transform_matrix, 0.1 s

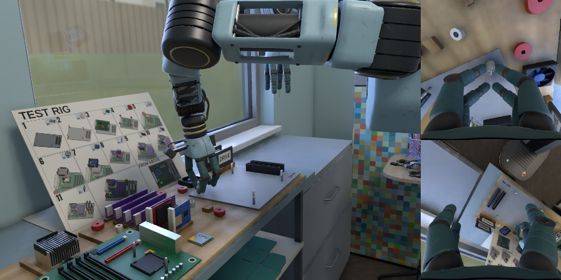R 409 -161 266, 0 0 -100, -55 83 0, 112, tips 19 -66 131, 19 66 131, -19 66 131, -19 -66 131. L 495 105 39, -6 -13 -99, 91 -41 0, 10, tips 19 13 131, 19 -13 131, -19 -9 129, -19 10 129. Base. Camera -5 783 342, 56 -80 -22, -82 -56 -5
right matrix: -0.835 -0.550 0.002 0.409 -0.550 0.835 0.001 -0.161 -0.002 0.000 -1.000 0.266; gripper: 0.112; thumb: 0.019 -0.066 0.131; index: 0.019 0.066 0.131; middle: -0.019 0.066 0.131; ring: -0.019 -0.066 0.131
left matrix: 0.402 0.914 -0.059 0.495 0.905 -0.407 -0.128 0.105 -0.141 -0.002 -0.990 0.039; gripper: 0.010; thumb: 0.019 0.013 0.131; index: 0.019 -0.013 0.131; middle: -0.019 -0.009 0.129; ring: -0.019 0.010 0.129
base: 0.000 0.000 0.000

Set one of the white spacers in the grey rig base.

right matrix: -0.835 -0.551 0.002 0.409 -0.551 0.835 0.001 -0.161 -0.002 0.000 -1.000 0.266
left matrix: 0.403 0.914 -0.058 0.495 0.904 -0.407 -0.129 0.105 -0.141 -0.001 -0.990 0.033; gripper: 0.000; thumb: 0.019 0.008 0.129; index: 0.019 -0.007 0.128
